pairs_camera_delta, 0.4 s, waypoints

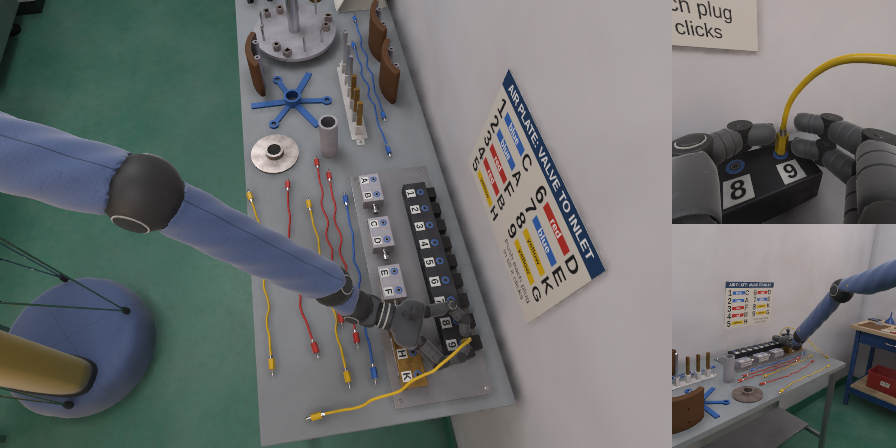R 296 263 950, 96 29 -6, -28 85 -44, 17, tips 0 -20 158, 15 20 160, -15 19 160. Base. Camera 1041, -1 -47 -88

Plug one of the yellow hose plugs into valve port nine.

position x=+1 y=-3 z=-4 rotation rx=-0.5 ry=-0.1 rz=+0.0 grip=-11 thumb thumb_x=+0 thumb_y=+6 thumb_z=+0 index index_x=+0 index_y=-7 index_z=+0 middle middle_x=+0 middle_y=-7 middle_z=+0 | base forward=+0 left=+0 turn_left=+0.0
